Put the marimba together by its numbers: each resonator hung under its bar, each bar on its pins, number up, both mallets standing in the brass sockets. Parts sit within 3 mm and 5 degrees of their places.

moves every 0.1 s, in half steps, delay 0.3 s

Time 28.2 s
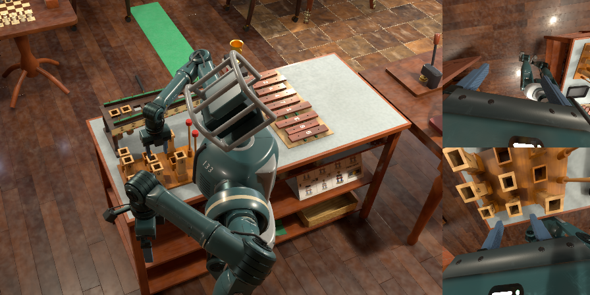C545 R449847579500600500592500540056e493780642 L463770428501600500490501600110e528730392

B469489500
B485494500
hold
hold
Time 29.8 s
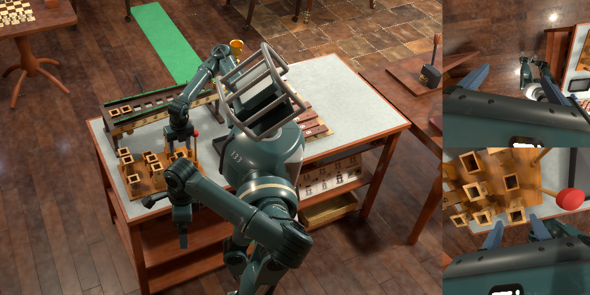C545 R469853588500600500592500540056e508781649 L482770438500600499490501600110e546730400

R500516500
hold
R500500500
R500500500500500500477
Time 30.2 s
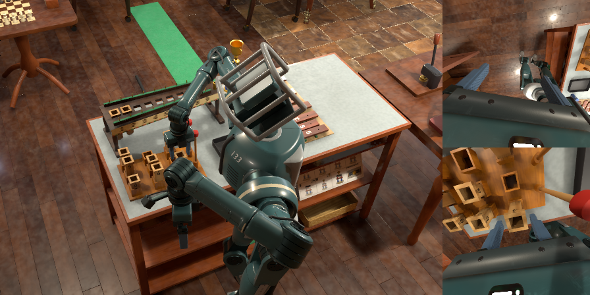C545 R469859588500600500592500540056e507782649 L483770438500600499490501600110e546730400

hold
hold
hold
hold
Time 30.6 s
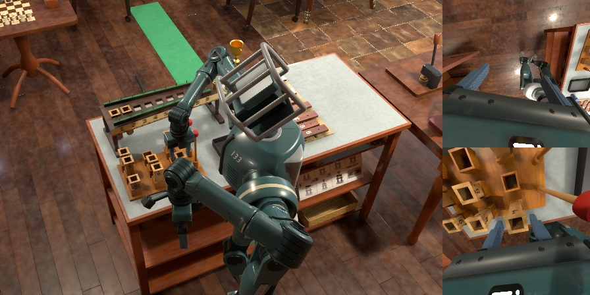C545 R469859588500600500592500540046e507782649 L483770438500600499490501600110e546730400

hold
R500472500
R500440500
R502418501500500500490
R497408503500496500500
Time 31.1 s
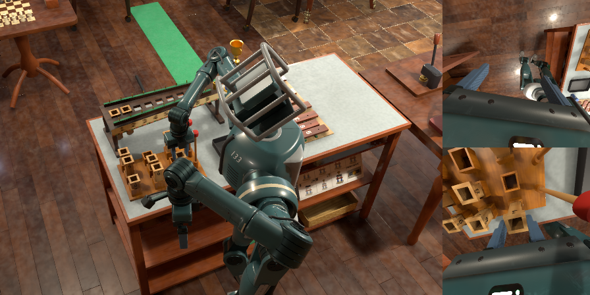C545 R469859588500600500592500540041e508782649 L482770438500600499490501600110e546730400

R475416514501480498500
R451432528501464498500
R431440540500452500500
R419440548500448500500
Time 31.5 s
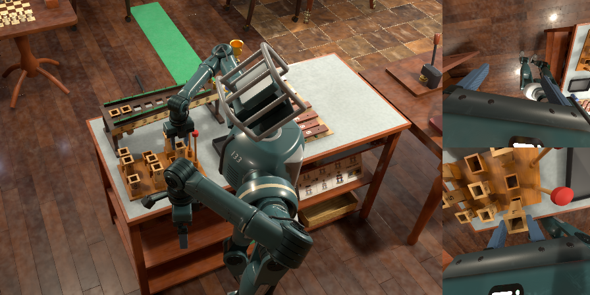C545 R468840588499600500590501543041e511779650 L483770438500600499490501600110e546730400

R414440553500446500500
R412442556500444500500e468484488
R416448562500444500500e469480486
R422454571501444503500
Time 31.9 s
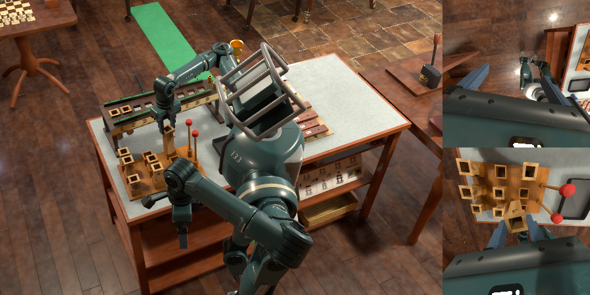C545 R452826598500600500569500573041e506777649 L483770438500600499490501600110e546730400

R428460582501444503500
R437468594502444501500
R447480604502444501500
R456490610501446503500
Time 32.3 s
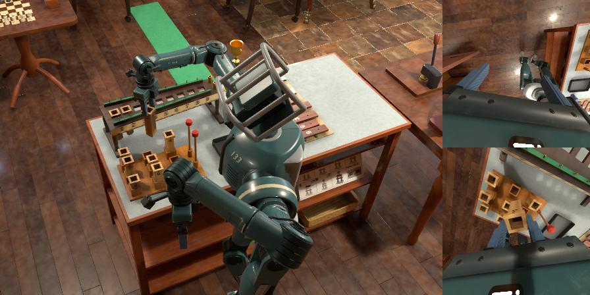C545 R434815613500600499532501595041e500773646 L482770438500600499490501600110e546731400

R464498612501446503500
R468504612502446501500
R472512601502450501500
R477522583504458501500
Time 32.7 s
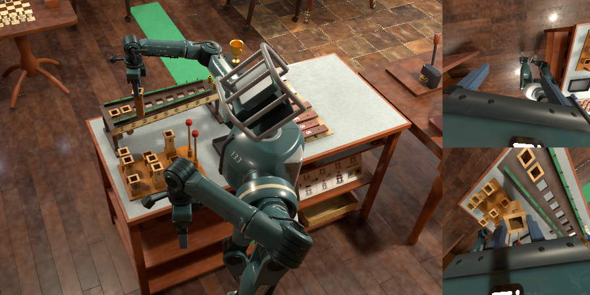C545 R423811636500600499491501600041e496772644 L483770438500600499490501600110e546731400

R487532551504474501500
R495534519502488501500
R499522504
hold
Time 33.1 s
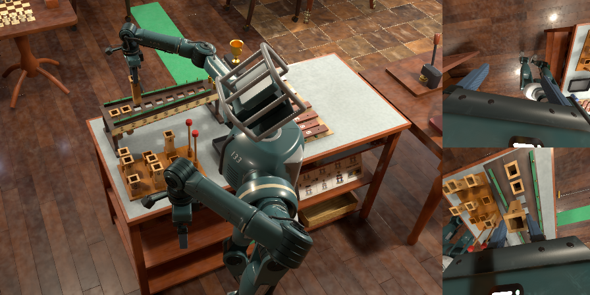C545 R418815656500600499456501590041e490773641 L482770438500600499490501600110e546731400

hold
hold
hold
R500508500502500501500
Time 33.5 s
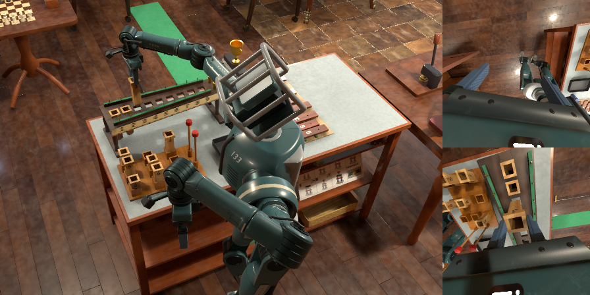C545 R417818657500600500455500589041e490774641 L483770438500600499490501600110e546731400

R498516499
R500524500
R500530500
R500536500
R500542500
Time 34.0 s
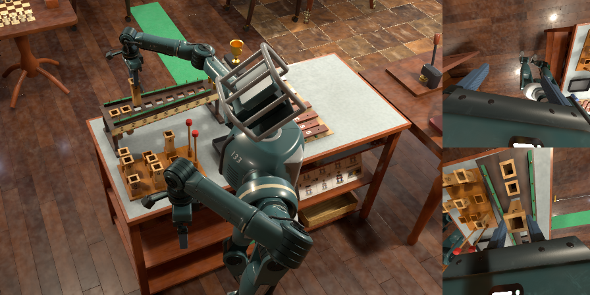C545 R417820657500600501455499589041e491775641 L483770438500600499490501600110e546731400

R500550500
R497560501
R497564501
R499564502e498512499
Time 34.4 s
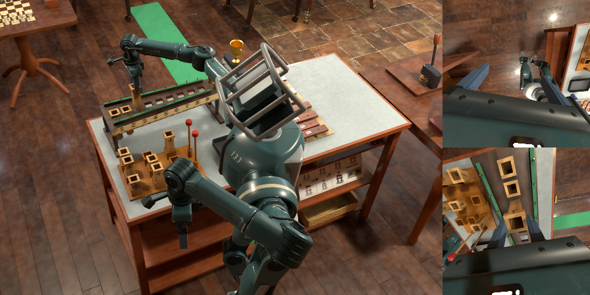C545 R417829657500600501455500589041e491778642 L483770438500600499490501600110e546731400

R499566502
R499562502
R499550502
R499534502
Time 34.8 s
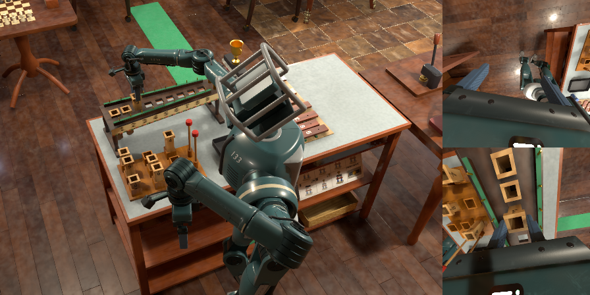C545 R417843657500600500455500589041e490781641 L483770438500600499490501600110e546730400

R499520502
R497510501
R499504502502500501500
R499502502
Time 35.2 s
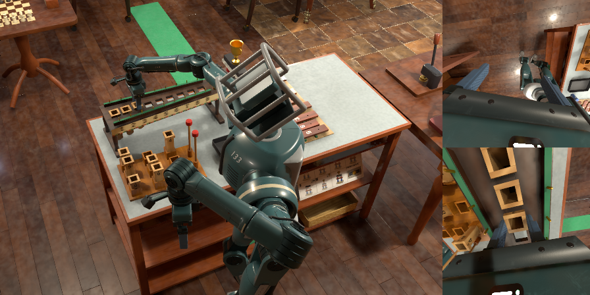C545 R417853657500600500454500589041e490784641 L483770438500600499490501600110e546730400

hold
hold
R499502502500500500510
R499502502500500500509
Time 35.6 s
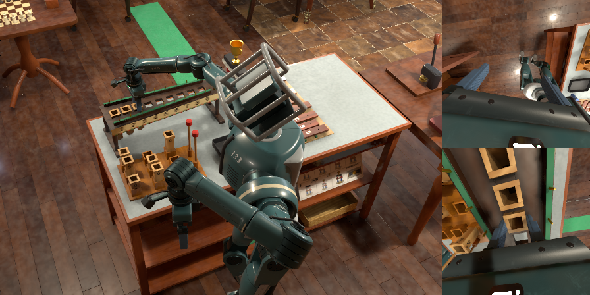C545 R417854657500600500454500589041e490784641 L483770438500600499490501600110e546730400

hold
hold
R500484500
R500460500
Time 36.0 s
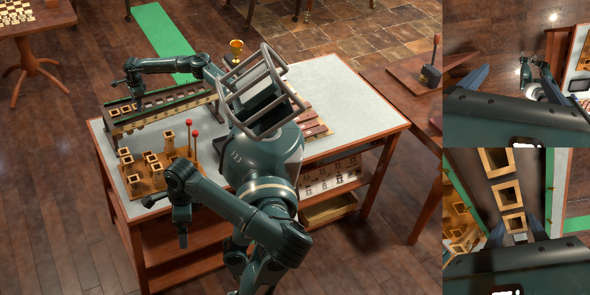C545 R417854657500600500454500589050e489784641 L482770438500600499490501600110e546730400

R507446494500500500506
R517440483
R536452467500502500500
R559474446500504500500
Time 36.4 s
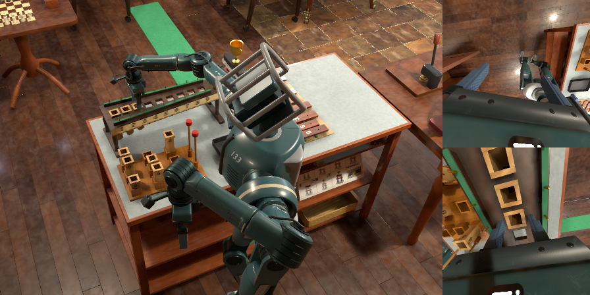C545 R418847656500600500454499589053e491782642 L482770438500600499490501600110e546730400

R576496430501504498500
R584512421499504497500
R588524416498504499500
R588528414498504499500
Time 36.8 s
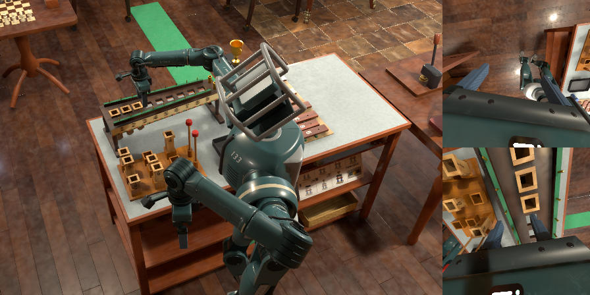C545 R429840645499600501456499590056e505779648 L483770438500600499490501600110e546730400

R581530422498504499500
R570536435499504497500
R547540456
R520540480498502499500
